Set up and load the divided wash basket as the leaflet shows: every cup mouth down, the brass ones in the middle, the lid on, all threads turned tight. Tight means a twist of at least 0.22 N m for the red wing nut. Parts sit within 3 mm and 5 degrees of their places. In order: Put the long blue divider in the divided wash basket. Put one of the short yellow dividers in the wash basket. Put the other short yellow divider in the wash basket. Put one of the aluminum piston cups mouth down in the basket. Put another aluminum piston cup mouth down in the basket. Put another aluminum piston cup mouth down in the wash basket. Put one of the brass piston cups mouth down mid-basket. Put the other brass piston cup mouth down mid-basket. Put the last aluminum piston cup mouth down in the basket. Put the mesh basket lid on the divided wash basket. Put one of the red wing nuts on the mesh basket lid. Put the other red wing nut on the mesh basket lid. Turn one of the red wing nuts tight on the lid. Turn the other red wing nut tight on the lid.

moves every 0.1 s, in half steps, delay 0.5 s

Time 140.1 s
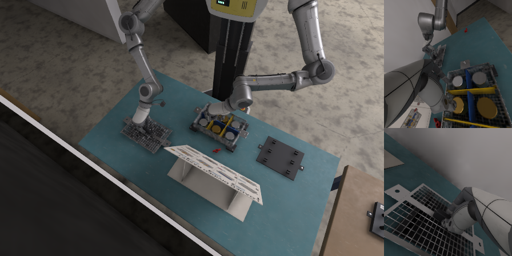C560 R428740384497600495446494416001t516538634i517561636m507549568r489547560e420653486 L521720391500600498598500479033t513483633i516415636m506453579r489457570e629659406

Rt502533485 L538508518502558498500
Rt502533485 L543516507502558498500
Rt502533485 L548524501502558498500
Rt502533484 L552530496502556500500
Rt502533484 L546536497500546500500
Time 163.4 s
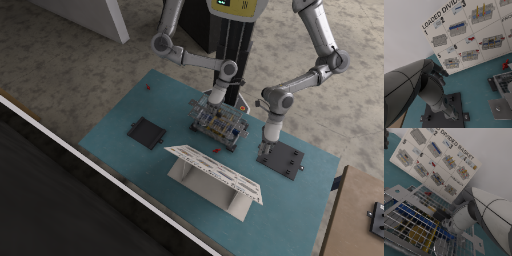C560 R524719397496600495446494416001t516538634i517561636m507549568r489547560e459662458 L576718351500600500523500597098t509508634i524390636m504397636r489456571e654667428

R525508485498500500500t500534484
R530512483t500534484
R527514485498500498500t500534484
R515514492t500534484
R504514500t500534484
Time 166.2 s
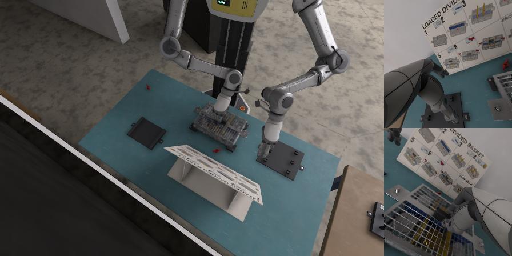C560 R531729392497600493447492416001t516538634i518561636m507548569r489547560e468666457 L576718351500600500523500597104t509510633i526389635m506387635r489456571e654667428

Rt498487497m502522501
Rm501512500
R498494504t500499500i500499500m501498500 Lt501496501i499500500m501502500
R498474504t501504500i500495500m500490500 L494490505500498500500t501493501i500504500m501506500
R490456505t501508501i500492501m500489500 L487484505t502491500i500507500m500509500
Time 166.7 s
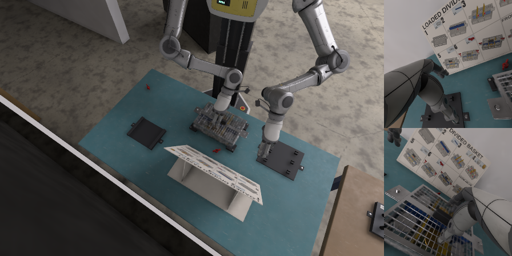C560 R531729392497600493447492416095t509494634i525609636m506601636r489543570e468666457 L576718351500600500523500597104t509510633i526389635m506387635r489456571e654667428

R455454509500504500500t502511501i500491500m500491500e458480500 L478476504500496500500t502490500i501508499m500510500
R415460513502508500500i500491500m500491500e427478514 L472472505500494498500t502490500i500505499m500510500
R391464518502508500500i500490500m500490500e412478525 L464464506500494498500t502490500i500505499m500510500
R384470520502508500500t501502499i500490500m500490500e407476536 L456458505500492500500t502490500i500508500m500511500
R382478529502510498500t501506500i500489500m500489500e410478546 L450462505500490500500t502490500i500510500m500511500
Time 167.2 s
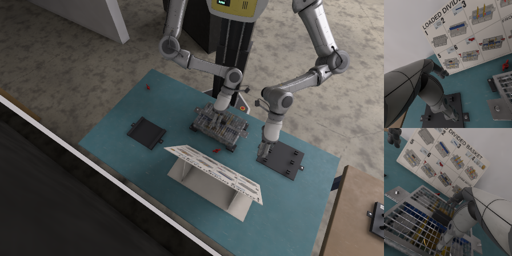C560 R530724392497600493447492416094t509493633i525606636m507600635r489544571e466664457 L575716351500600500522500598093t510502634i525394637m507393635r489456571e654667427

R385486536502512500500t501509500i500490500m500489500e413480553 L445470508500488500500t502490500i500511500m500511500
R386496542502514500500t501509500i500490500m500493500e420484561 L439482509500486500500t502491500i500511500m500511500
R388504548502514500500t501508500i500490500m500495500e425486566 L436494507500486498500t501491500i500511500m500511500
R391512556502514500500t501509500i500494500m500496500e431488572 L436504507500484498500t501493500i500510500m500505500
R396518561502516500500t502510500i500495500e438488577 L436510507500484500500t500498500i500505500m500504500
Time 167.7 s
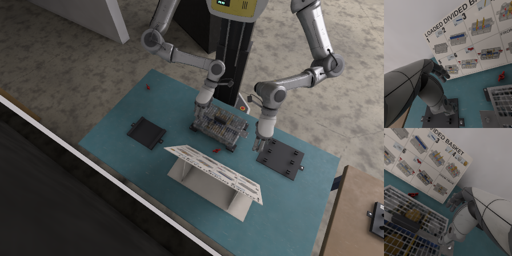C560 R503715397498600494440494420067t511504634i525590636m507585636r489544571e443658465 L565707351500600500515500599062t512487634i526407636m507410635r489456571e645668422

R398524565502518500500t502511500e444488578 L439518509500484500500t500498500i500505500
R403526567502516498500t500504499i500495499m500497499e448484580 L445524508500484500500i500502500
R405526570502516498500t501512497i499492498m500493498r500500497e454484581 L448532506498484500500t500493499i500504499m500504499r500500498
R407526572502516500500t500502500i501500500m500501500r500500501e459480583 L452538505498486500500t500499500i500501500m500501500r500501500
R412524578502516500500t500505500i500499500m500499500r500500501e463476582 L456544507500486500500r500500501
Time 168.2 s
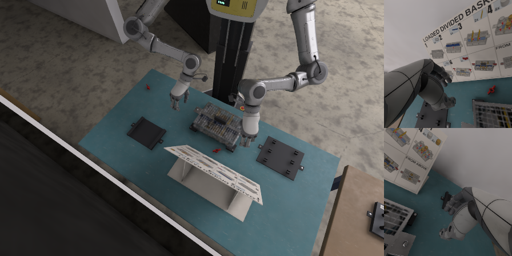C560 R473717410498600496430496429041t513519634i525577636m507575636r489544571e422655485 L548707353500600500500500600036t514475634i525423636m507423635r489456571e627673417

R416520583502514500500t499497501i501504501m500504501e465472584 L462548504500488500500r500500501
R421518589502512500500e469468586 L466552506498490500500m500499500
R425514592502512500500e473462587 L470550505498490500500
R432510600502510498500i500501500e477456587 L474546505498492500500
R438510601502510498500e481454585 L482542502498494502500
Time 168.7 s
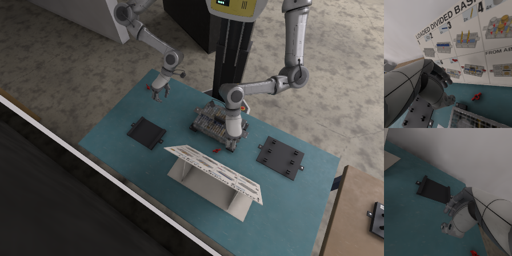C560 R447725430499600497420498440028t515528634i526572635m507573635r489543571e410649509 L534716354500600501486500599030t515472634i526426635m507426635r489457571e610678418

R446514596502508500500e488458576 L492538501500496502500
R456520581502506500500e496470557 L498532502
R477532549e503496528 L504524502
R494538517500502500500e506518501 L504516500
R502524502e505520493 L504508500
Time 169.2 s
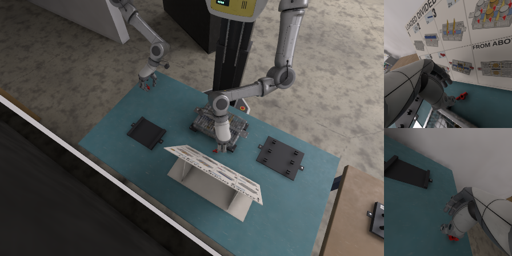C560 R427729456500600499414500449032t515527634i526574635m507575635r489544572e402638534 L525730355501600500477500597032t515473634i526426636m507425635r489457571e599681421

L502502500
hold
hold
hold
R502498500
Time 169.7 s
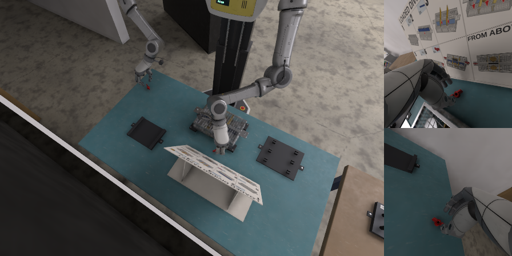C560 R420737467501600500413500452032t515527634i526575635m507575635r489544572e403637541 L525737355500600500477500597032t515473634i526426636m507425635r489457571e598682422

R502498498
R504498498
L504498502
L504498502
hold
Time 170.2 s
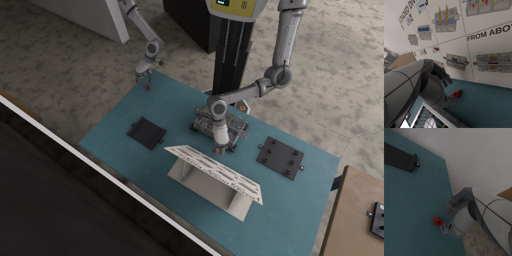C560 R420737467501600500412500452032t515527634i526575635m507575635r489544572e403637541 L525736355500600500477500597032t515473634i526426636m507425635r489457571e598682422

hold
R502512500500498502500 L502514500500502500500
R504526500500496502500t500501500i500498500m500498500 L504528500500504500500t500499500i500502500m500501500
R504532502500496500500t501505500i500495500m500495500 L504532502498504500500t501495500i500505500m500505500
R504530502i500495500 L502530502498504500500i500505500
R502526504i500495500m500495500 L502526502t501496500i500506500m500505500
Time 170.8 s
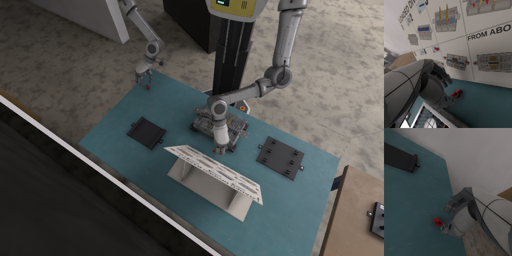C560 R421737467501600500413500452032t515527634i526575635m507575635r489544572e403637541 L525737355500600500477500597032t515473634i526426636m507425635r489457571e598682422

R502522502t500503500i500495500m500495500 L504522502t501497500i500506500m500505500
R502512500t500503500i500495500m500495500 L504512502t500497500i500506500m500505500
Rt501503500i500495500m500495500 Lt501497500i500506500m500505500
R502500502t501504500i500495500m500495500 Lt501496500i500506500m500505500
Rt501504500i500494500m500495500 Lt500501500i500501499m500505500
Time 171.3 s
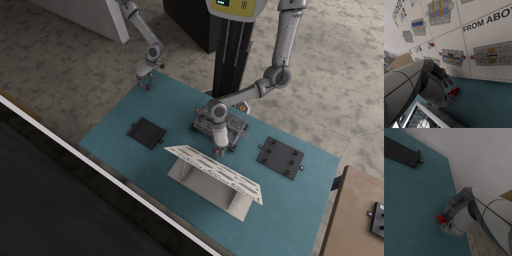C560 R421744467500600500414500449023t515531634i526570635m507570635r489544572e405643541 L525744354501600500480500598023t515469634i526430636m507430635r489457571e597683424

Rt500499500i500494500m500499500 L502500502m500505500
Rt500504499i499497499m500498499 Lt500498500i499503499m500500499
Rt501513496i498495497m500495497r500500497 Lt501489498i499506499m500502499r500500499
Rt502522493i498492496m499491496 Lt502485496i499508498m500503498r500500497
R502496502t502522492i498490496m499491495r500500497 Lt502483495i498509497m499506497r500500497
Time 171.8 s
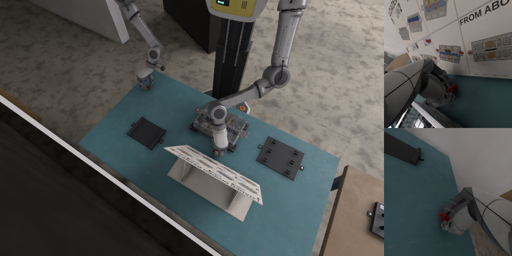C560 R421746466500600500414500450013t516534634i526563636m507563636r489544572e405644540 L525746355500600500480501598012t516466634i526438636m507438635r489457571e597684425

R502478502500498500500t502520493i498489496m499491496r500500497e494482497 Lt501484495i498510497m499506497r500500497
R504452498500496500500t502519493m500491496r500500497e488466497 Lt501484495m499507497r500500497
R508424485500484500500t501519493r500500497e482448500 Lt501484495r500500497
R515406472500470500500t501519493r500501497e479434496 Lt501483495i497511496m500505498r500500497
R520394460500462500500t501519494r500501497e479424494 Lt502481493i497512495m500506497r500499497
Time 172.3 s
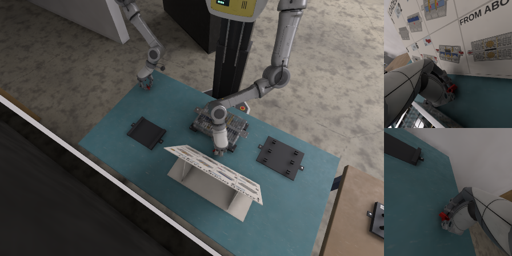C560 R421746467500600500414500450009t516536634i526562635m506561635r489544569e405644540 L525746355500600500480500598010t516465634i526439636m507439635r489457569e597684425

R521388455500456500500t501519494i497488496r500501497e481416494 Lt502481493r500499497
R521386453500452500500t501519494r500501497 Lt502480493r500499497
R521386453500448500500t501519493 Lt502479493i497513495m500507497r500499498
R523386453500444500500t501519493r500501499 Lt502479493r500499498
R525392453500440498500t501519493r500501499 Lt502479493r500498499
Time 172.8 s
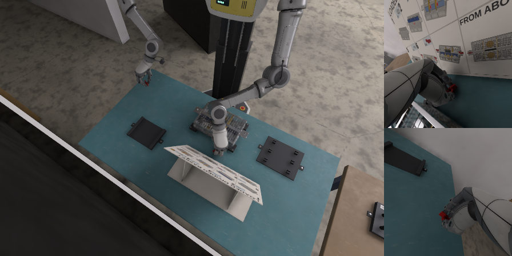C560 R423729462500600499423500437008t516537633i527562636m506560635r489544564e400629541 L525746355500600500480501598008t516464634i526439636m506441634r489457565e597683425

R529400455500438498500t501519493i497488495 Lt501479493
R533408454500438498500t501519493 Lt501479493i497514495
R537416454500440500500t501519493 Lt501479493
R541422453500440500500t501519493 Lt501479493
R547432453500438498500t501519493e503448449 L502500500t501479493
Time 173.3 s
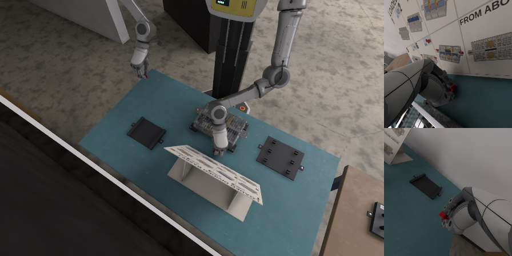C560 R428699449499600500461500408008t516537634i527561636m506560635r489546561e398606541 L525746355500600500480501598008t516464634i526439636m507441635r489455561e597684425

R551440452500438498500t501519493 Lt501479493
R557450452500440500500t501519493 Lt502479492
R563460451500440500500t501519493 Lt502479492m499506497
R569470450500438500500t501519493 Lt502479492
R573482452500438500500t501519493m500492496 Lt502479493i495514494m500506497
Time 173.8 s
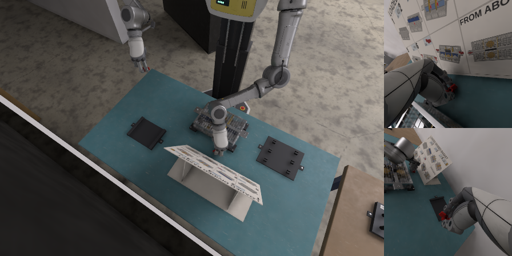C560 R437677437499600500518500402008t516537634i527561636m506560635r489546560e398591534 L525746355500600499480501598008t516464634i527440636m507441635r489453560e597684425

R580498457500440500500t501519493 Lt501480493
R582516461502440500500t501519493 Lt501480493
R583534467502440500500t501519493 Lt502479493
R582552475500438500500t501519493e531552394 Lt501479493
R577568482498438500500t501520493 Lt501479493
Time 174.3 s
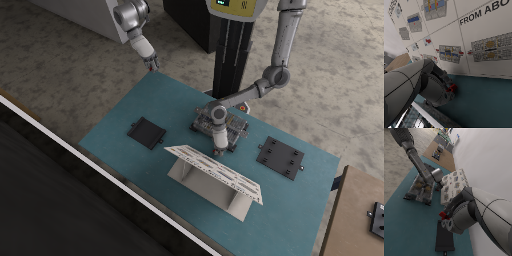C560 R453666423500600499569500428008t516537634i527561636m506560635r489546560e401582512 L525746355500600499480501598007t516464634i527440636m506441635r489453560e597684425

R573582488500440500500t501520493 Lt501479493m500505498
R568594495500444500500t501519493 Lt501479493
R564602497498446500500t501519493e556586420 Lt501479493
R562606499498450500500t501520493e562580425 Lt501479493
R561606502500454502500t501520493 Lt501479493
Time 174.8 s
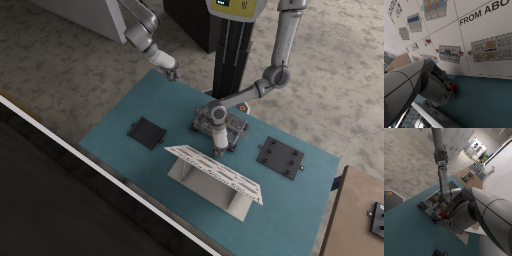C560 R474675414500600500597500478008t516537634i527561636m507560635r489546560e408594483 L525746354500600499480501598008t516464634i525439636m507441635r489453560e597684425

R557602502498458502500t501520493 Lt501479493
R551594503498464500500t501519493 Lt501479493
R532576503498476500500t501519493e553558470 Lt501479493
R514552502498490502500t501520493e533534484 Lt501479493
R502524502t501520493e515516492 Lt501479493
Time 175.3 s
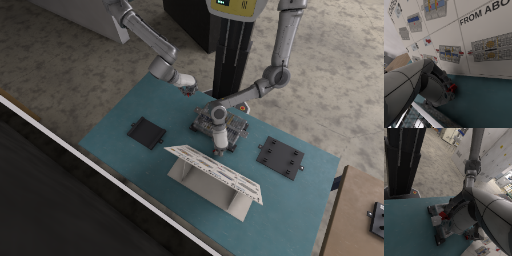C560 R492703412501600500596499529008t516537634i527561636m507560635r489546560e423617462 L525746354500600499480501598009t516465634i525439636m507441635r489453560e597684425

R500506504t501520493 Lt501479493
R500498502500500500500t501519493 Lt501479493
Rt501519493 Lt501479493
Rt501520493 Lt501479493
R500498502498500500500t501520493 Lt501479493i497515494
